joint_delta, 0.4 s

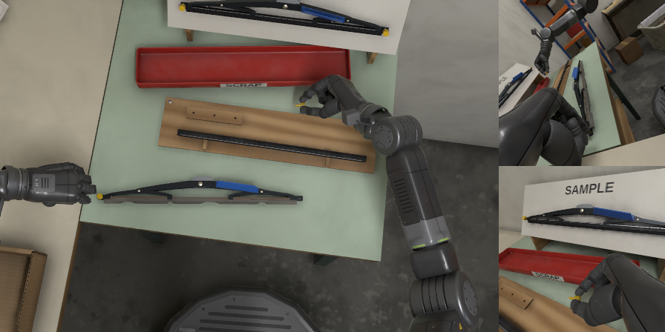R joints 40 22 -32 69 69 -47 17, 605 -91 75, -5 70 -71, 100 9 2, 0, tips 16 35 124, 16 55 126, 7 45 63, -10 43 56, -22 42 51. L joints 12 56 -15 83 111 -78 -88, 379 339 42, 4 -29 -96, -14 95 -29, 0, tips 21 -44 80, 17 -48 125, 6 -43 74, -10 -41 66, -23 -38 60. Torso joints 337. Base. Camera 174 -1 1272, 24 1 -97, 7 -100 0

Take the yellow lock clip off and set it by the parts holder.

R525491436547382495498499t501507498i501492497m500500501r500500501l500500501 Lt500499500i500500500m500500500r500500500l500500501 B500500500
